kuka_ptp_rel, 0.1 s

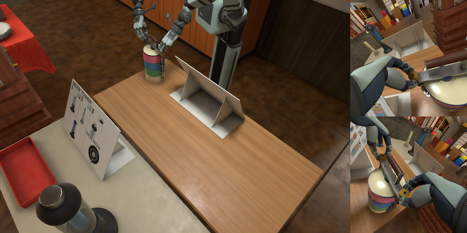R joints 127 27 49 98 17 -23 -39, 516 -17 252, -24 28 -93, 73 68 2, 22, tips 13 19 105, 20 54 105, 5 53 106, -8 34 55. L joints 147 21 46 131 56 12 52, 478 131 250, 22 -31 -92, -82 -57 -1, 23, tips 13 -22 105, 20 -56 106, 5 -59 105, -8 -34 55. Torso joints 699. Base. Camera 929 1106 979, -31 -55 -77, -89 46 2

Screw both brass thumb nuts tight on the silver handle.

R: PTP_REL {A1 0.03, A2 0.04, A3 0.00, A4 0.07, A5 0.00, A6 0.03, A7 0.00}
R: GRIP(20.2)
R: SET_index({index_x 0.0, index_y -1.2, index_z 0.0})
L: PTP_REL {A1 0.03, A2 -0.02, A3 0.03, A4 0.04, A5 0.03, A6 -0.01, A7 0.06}
L: GRIP(21.7)
L: SET_index({index_x 0.0, index_y 1.2, index_z 0.0})
